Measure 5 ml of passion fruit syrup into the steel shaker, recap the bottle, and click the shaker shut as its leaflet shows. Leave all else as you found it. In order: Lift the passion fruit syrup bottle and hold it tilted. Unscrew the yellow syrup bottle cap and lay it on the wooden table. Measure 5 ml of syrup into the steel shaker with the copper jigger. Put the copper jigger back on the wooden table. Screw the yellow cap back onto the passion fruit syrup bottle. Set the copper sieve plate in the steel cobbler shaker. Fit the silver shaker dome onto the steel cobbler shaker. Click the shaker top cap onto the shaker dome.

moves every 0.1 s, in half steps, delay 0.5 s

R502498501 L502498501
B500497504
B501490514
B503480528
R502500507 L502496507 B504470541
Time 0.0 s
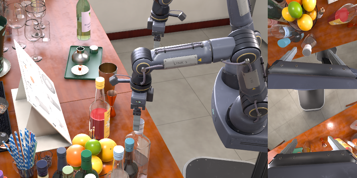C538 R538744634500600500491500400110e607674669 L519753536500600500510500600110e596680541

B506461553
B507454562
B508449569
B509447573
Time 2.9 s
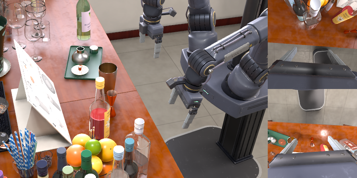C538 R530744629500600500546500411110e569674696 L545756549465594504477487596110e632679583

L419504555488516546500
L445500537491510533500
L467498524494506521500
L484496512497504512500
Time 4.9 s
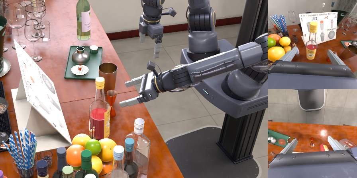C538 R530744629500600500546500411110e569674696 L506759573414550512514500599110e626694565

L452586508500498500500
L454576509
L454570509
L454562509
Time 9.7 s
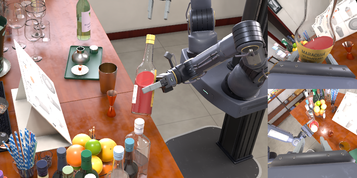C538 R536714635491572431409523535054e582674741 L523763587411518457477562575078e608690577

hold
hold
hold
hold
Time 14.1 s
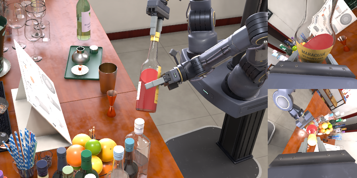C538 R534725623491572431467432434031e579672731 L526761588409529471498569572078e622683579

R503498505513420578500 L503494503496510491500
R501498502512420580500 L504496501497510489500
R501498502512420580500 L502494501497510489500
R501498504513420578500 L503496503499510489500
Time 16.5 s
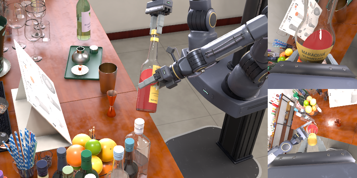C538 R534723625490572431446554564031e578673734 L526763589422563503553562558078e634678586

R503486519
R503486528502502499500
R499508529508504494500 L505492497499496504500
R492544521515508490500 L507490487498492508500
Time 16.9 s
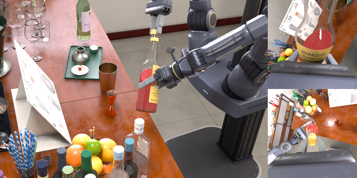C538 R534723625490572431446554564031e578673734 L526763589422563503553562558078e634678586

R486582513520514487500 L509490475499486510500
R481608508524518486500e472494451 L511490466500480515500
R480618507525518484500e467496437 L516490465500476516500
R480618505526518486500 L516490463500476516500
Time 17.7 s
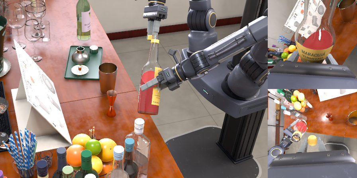C538 R531740631492583445460548578031e574672727 L528762583417556493539566564078e636678584

R478616506525522492500
R480614507527520493500
R480616507527520493500
R480612507524522494500
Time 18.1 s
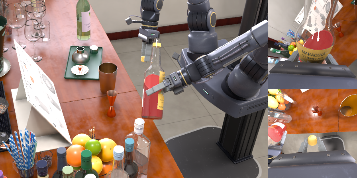C538 R525770632495594467479532592031e564674709 L530762577414548482525569568078e637680581

R483604508522518495500e470562409
R488594507518514496500
R493576502511508499500
R498554501
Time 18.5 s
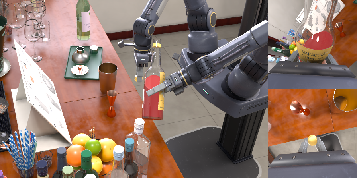C538 R520795633498599487495513599031e554683688 L530762577414548482524569568078e637679582

R499532502500502500519
R501516502 L501492502499500502500
R501504502
hold
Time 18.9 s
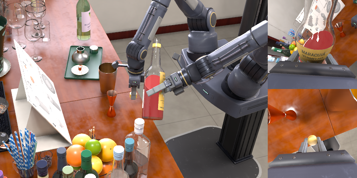C538 R518814634500600499506501600031e549696672 L530762577414548482524569568078e637679582

hold
hold
hold
hold
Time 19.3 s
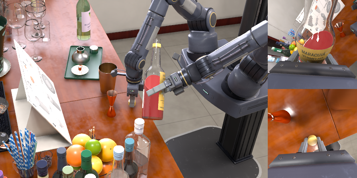C538 R517821634500600500507500600041e547699670 L530762577414548482524569568078e637680582

hold
hold
R499498502
hold
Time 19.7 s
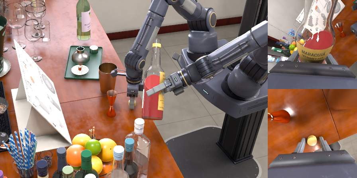C538 R517821634500600500507500600050e547699670 L530762577414548482524569568078e637680582

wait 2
R501492502
R501482502499498502500
R498470499497496505500
R495464497494492509500
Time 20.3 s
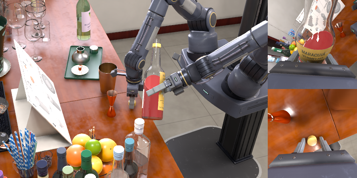C538 R517821634500600500507500600050e547699670 L530762577414548482524569568078e637680582

R487460493489482518500
R480460489485474527500
R475466483480468538500
R470474480476462545500
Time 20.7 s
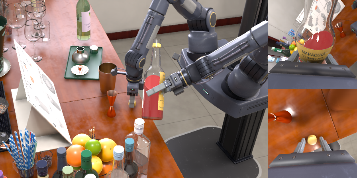C538 R517817634499600499506501600050e548696672 L530762577414548482524569568078e637680582

R471476476478458550500
R471476478480462553500
R473474476483464556500e581516422
R473472476485466556500e584534410
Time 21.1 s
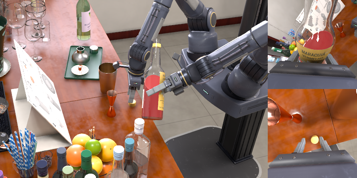C538 R513810631481597487487511599050e554690676 L530762577414548482524569568078e637680581

R474472481489472551500
R479476486491478543500
R486484492494486531500
R493490496497492520500
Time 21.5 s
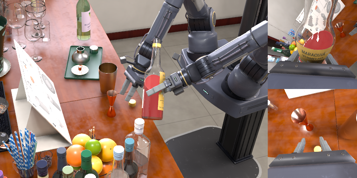C538 R506804624451578460450512586050e567689666 L530762577414548482524569568078e637680582

R496494499
R500496500499498504500 L503494503
hold
R501500502
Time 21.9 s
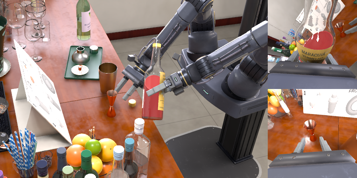C538 R502800621439560448436501577050e579698651 L530762577414548482524569568078e637680582

hold
hold
hold
R496506499
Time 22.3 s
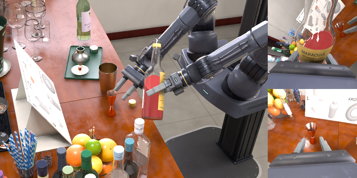C538 R501800621438558447435500576050e581700649 L530762577414548482524569568078e637680582

R491516494
R483528487500502500500
R474536481
R471538478
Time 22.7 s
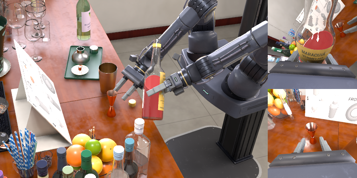C538 R501800621438558447435500576050e581700649 L530762577414548482524569568078e638680582

R469534477
R472528480
R477520484498500499464
R486512490
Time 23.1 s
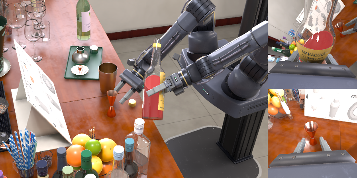C538 R498806618437558448436500577050e578706645 L530762577414548482524569568078e638680582

R493506496500500500500
hold
hold
hold
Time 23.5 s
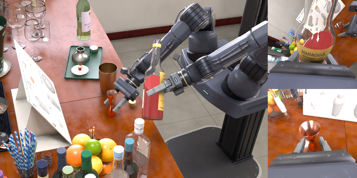C538 R491813612437558448436500577050e573713642 L530762577414548482524569568078e638680582

hold
hold
R501492502 L500492500496500501500
R501484502500500500495 L499490496491500502500
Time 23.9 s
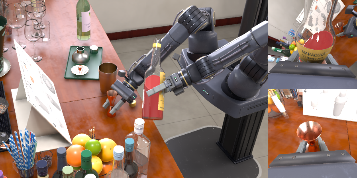C538 R490813612437558448436500577025e572715642 L530762577414548482524569568078e638680582

R509468504500496500500 L496486491485500502500
R521454508500488500500 L493482486479500501500
R536438512500478500500 L489476480475500502500
R554428516500468500500e488418567 L489474480470500503500
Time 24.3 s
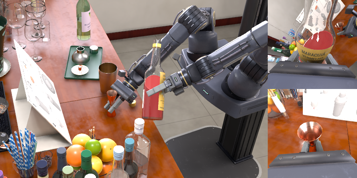C538 R490813612437558448436500577019e572714642 L530762577414548481524570567078e637680582

R571424521498458499500e485410587 L488474482468500502500
R585420524498450499500 L488472484468500502500
R590424526501448498500 L490472491472500503500
R592422526501448498500 L492472498474500504500
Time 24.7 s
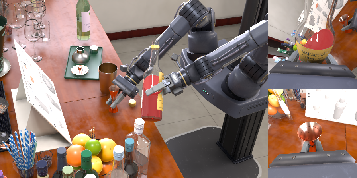C538 R495804613442558443429500571019e572704648 L528759573414544475524579557078e635679583

R588426527501450498500 L496478509477500502500
R578434527500454500500 L500482516481500501500
R562448523500464500500 L502484523483500502500
R545462516500474500500 L502486525485500502500
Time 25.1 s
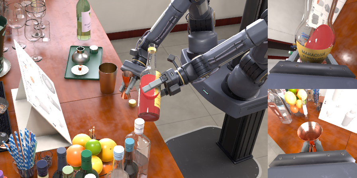C538 R514785618468558425408500539018e571686668 L525754569413535465523591536078e633679584

R525480509501484498500 L504488524487500501500
R510490503 L503490519489500501500
R504496501 L502490515493502502500
L503492511496502501500
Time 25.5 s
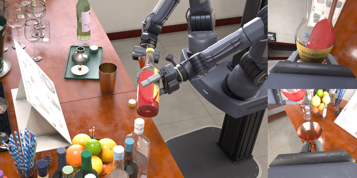C538 R529773623491558419401500510018e574675691 L524751572413530460522595522078e630679585

L502492507498500501500
hold
hold
hold
